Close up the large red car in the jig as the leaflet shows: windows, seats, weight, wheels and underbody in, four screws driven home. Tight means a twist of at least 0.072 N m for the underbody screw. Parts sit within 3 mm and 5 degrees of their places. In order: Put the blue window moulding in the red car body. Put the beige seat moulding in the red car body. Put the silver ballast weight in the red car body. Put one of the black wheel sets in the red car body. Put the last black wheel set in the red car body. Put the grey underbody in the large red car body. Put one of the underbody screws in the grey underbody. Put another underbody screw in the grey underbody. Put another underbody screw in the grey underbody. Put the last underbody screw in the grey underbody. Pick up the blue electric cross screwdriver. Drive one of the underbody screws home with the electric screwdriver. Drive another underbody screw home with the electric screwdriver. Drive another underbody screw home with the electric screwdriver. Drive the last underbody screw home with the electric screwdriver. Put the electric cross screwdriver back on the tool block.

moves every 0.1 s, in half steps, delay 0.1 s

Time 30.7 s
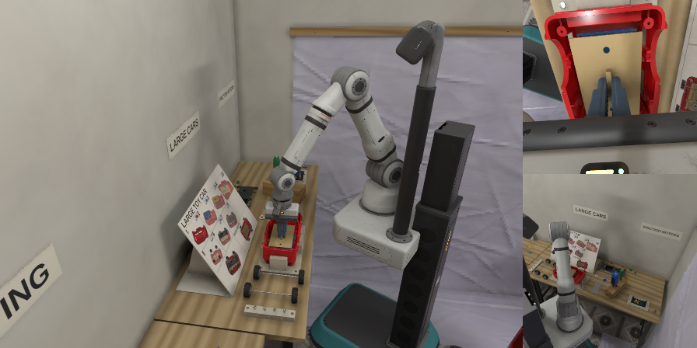C527 R513698515500600500401500517005e567567541

R501530502
R501526502
R499522503
hold
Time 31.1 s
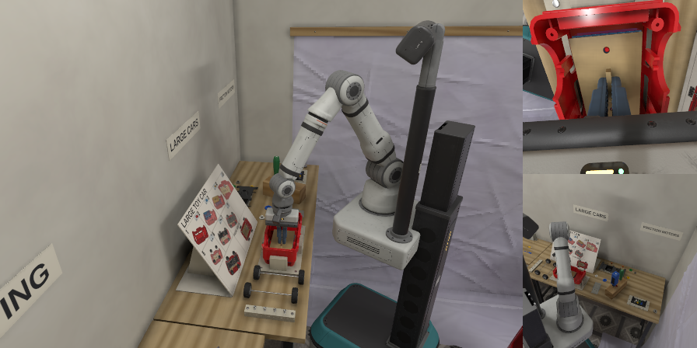C527 R513703515499600500401499517005e564569539

R499506503
hold
hold
R501502502500500500515
hold
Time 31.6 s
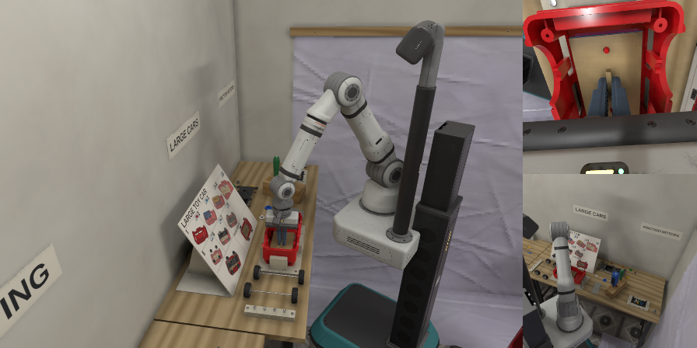C527 R513704515499600500401500517005e563570539

hold
R499502503
R499484503
R499456503
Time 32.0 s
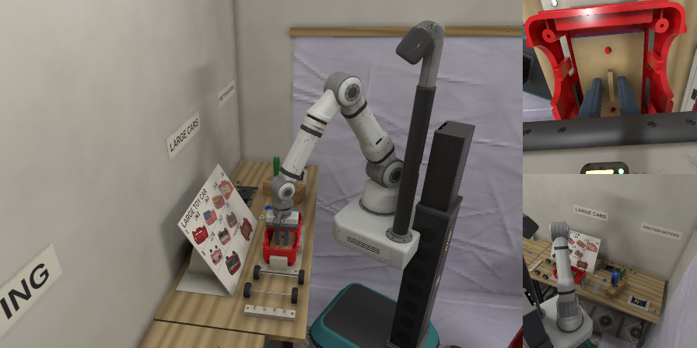C527 R513704515499600500401499517020e563570539

R502430508
R508418519
R517428541500508500526
R530452568500522500500
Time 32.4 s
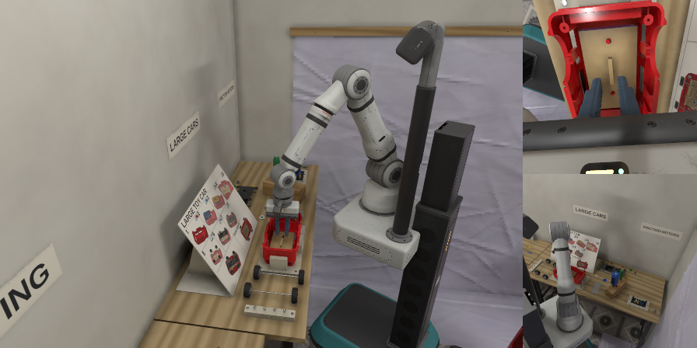C527 R513692516499600500401499517020e572564543

R541474587499534498500
R543486593499538498500
R544490594500540500500
R544492594502540499500
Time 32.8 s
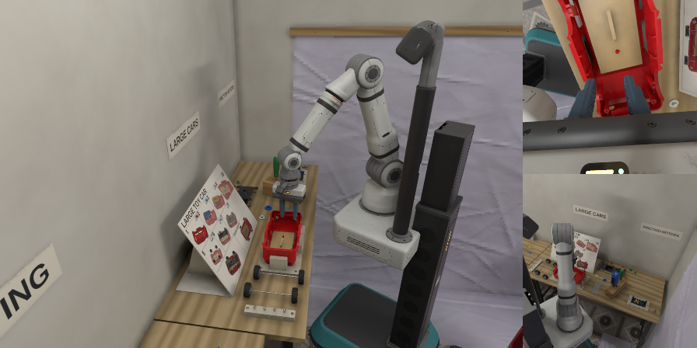C527 R521684532499600499407500537040e583558553

R544492597502540499500
R544494597500540500500
R544496594500540500500
R544496594502540499500
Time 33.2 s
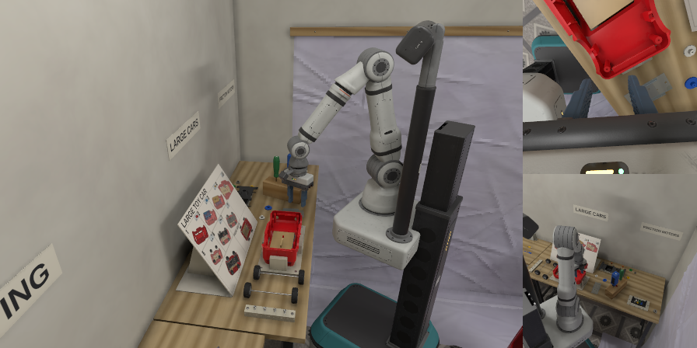C527 R531682553499600499424500564046e596554561

R543498595502538499500
R544500597502538499500
R545502596500540500500
R545502596502540499500
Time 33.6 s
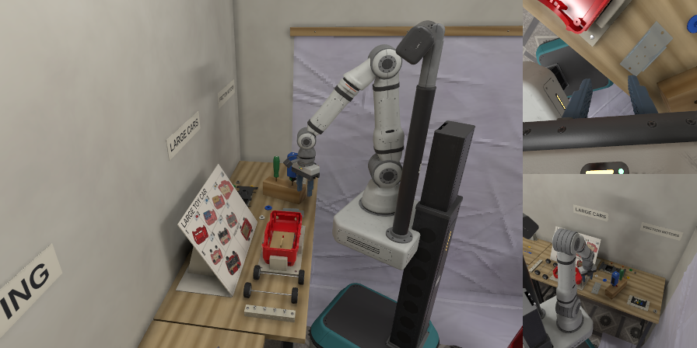C527 R539681570499600499441500581046e602553564

R545504596502540499500
R544506597501540497500
R544508597500540500500
R544510597502540499500
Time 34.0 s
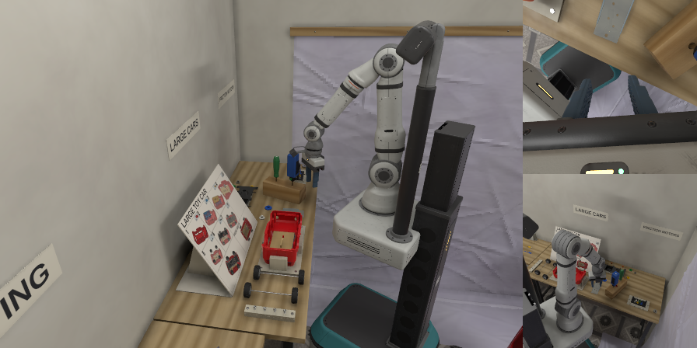C527 R548681589499600499467500594046e606553566

R544512597502540499500
R542512598502538499500
R537514601502538499500
R532514601501540497500
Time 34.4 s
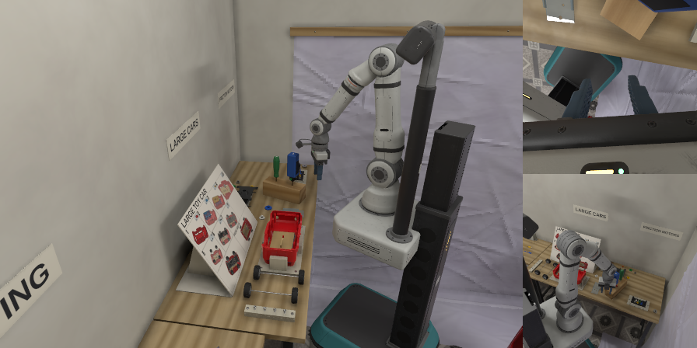C527 R557683608499600500495500600046e604553571

R527512604499540498500
R521512607500540500500
R515510608502540499500
R508510607502540499500
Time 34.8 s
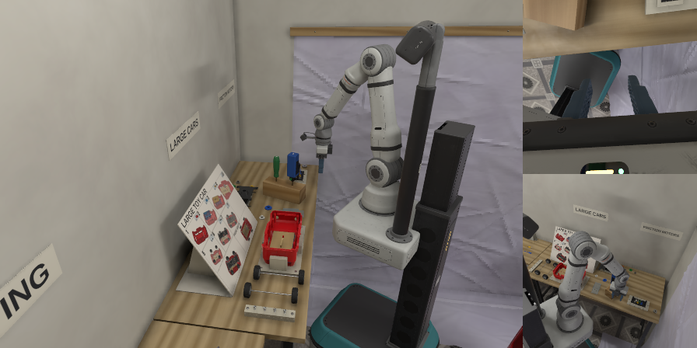C527 R564685628499600499523501597046e600555582

R499510607502540499500
R495510608502540499500
R490508608502538499500
R485506606500538500500
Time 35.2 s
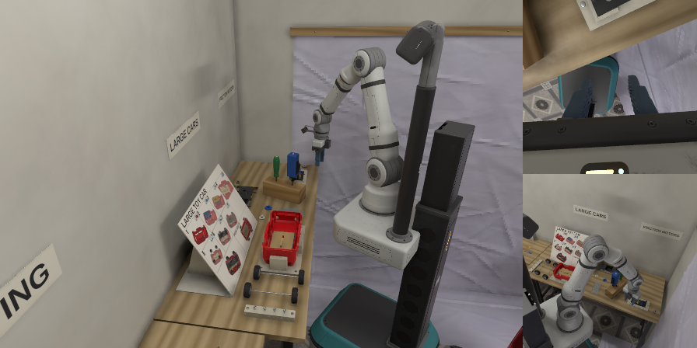C527 R564686649499600500550500587046e596560595

R479506605500540500500
R476504602500540500500
R473504601502540499500
R474504603502540499500
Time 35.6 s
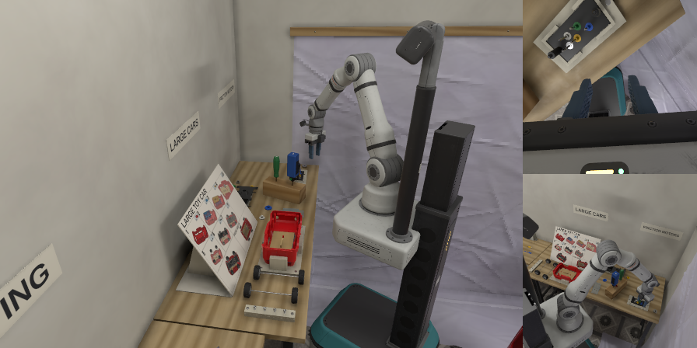C527 R561686670499600500572501569046e592567609

R473510601500538500500
R475518596500534500500
R479532579500526500500
R485550556
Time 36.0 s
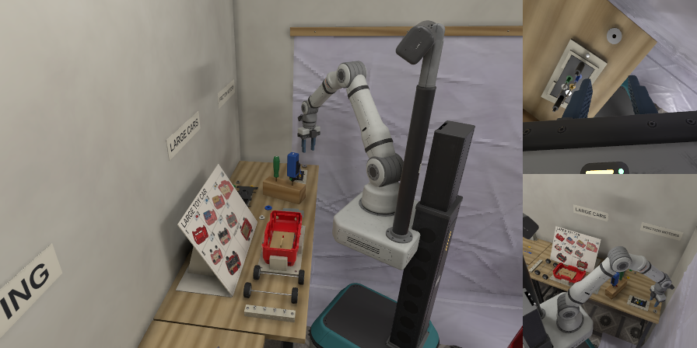C527 R555687690500600500588501548046e588577622

R491566534
R495576516
R499576507
R501572502
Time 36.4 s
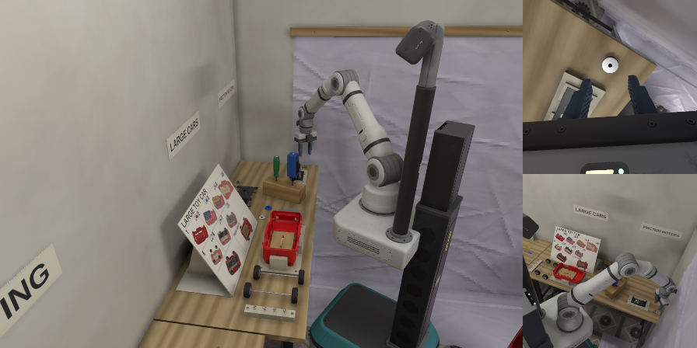C527 R553699698500600500591501542046e584587631

R501556502
R501530502
hold
hold
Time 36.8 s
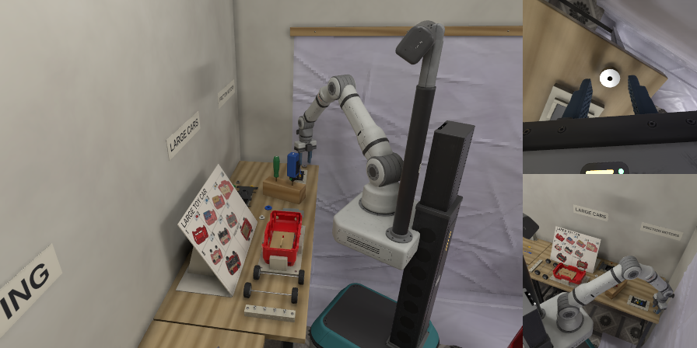C527 R553710698500600500590501543046e583592635

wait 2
R499504503
hold
R499506503
hold
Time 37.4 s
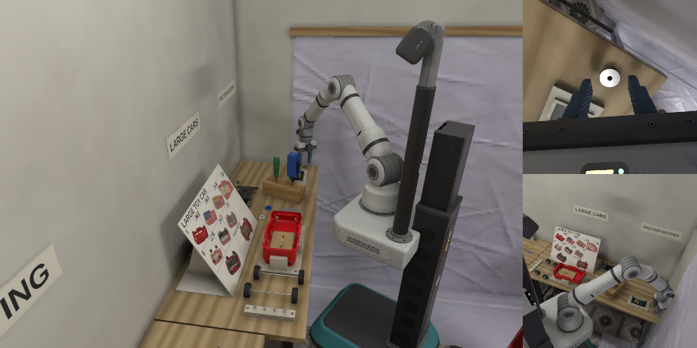C527 R553710698499600500590500543046e583592635

hold
hold
R499514503
R498526505
R498530505
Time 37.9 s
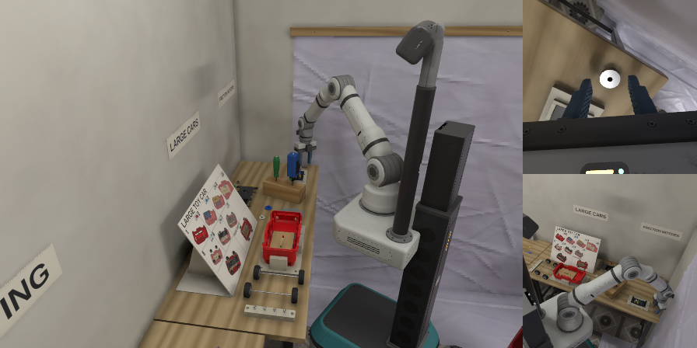C527 R553711698499600500590500543046e583592635

R500526504
hold
R501508502
hold
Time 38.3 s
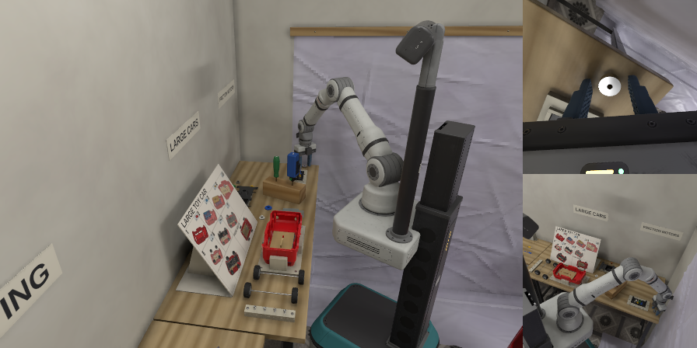C527 R553715699499600500590500543046e582595637

R499504503500500500492
R499504503
hold
R499504503500500500492
R499504503500500500492
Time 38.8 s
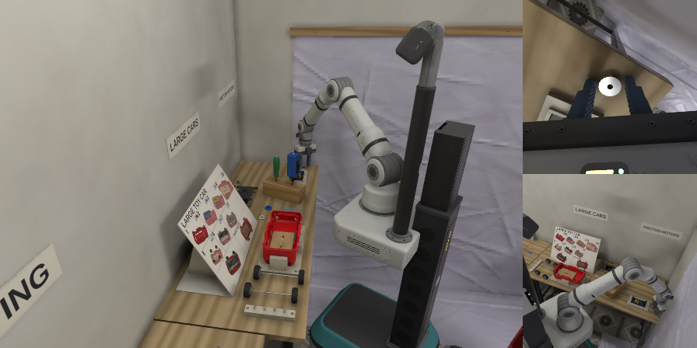C527 R553715699499600500590500543034e582595637

R499504503500500500492
R501504502500500500492
R501504502500500500492
hold
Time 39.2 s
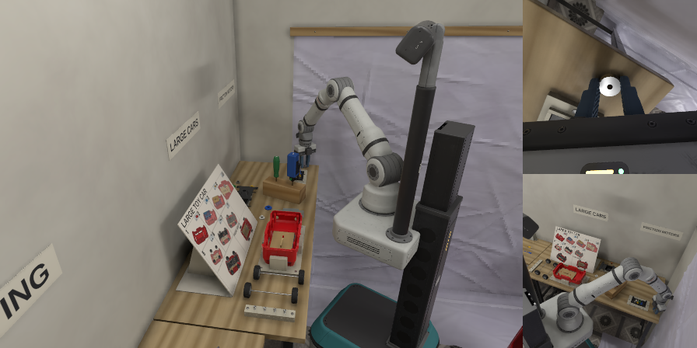C527 R553715698499600501590500543025e582595637

R499504503500500500492
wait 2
R499474503
R499444503
R501412497
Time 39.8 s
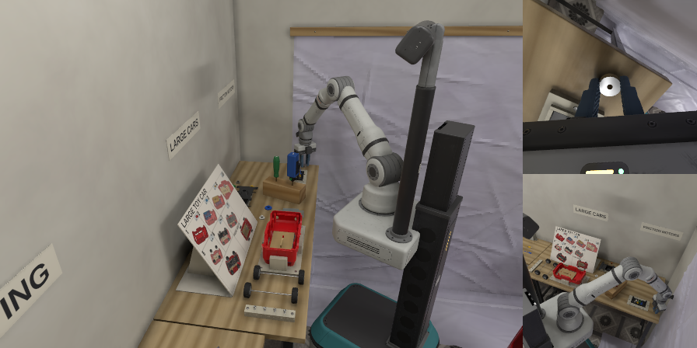C527 R553711699499600501590500543025e582594636

R504402486
R509406461
R514424433497502499500
R519452410
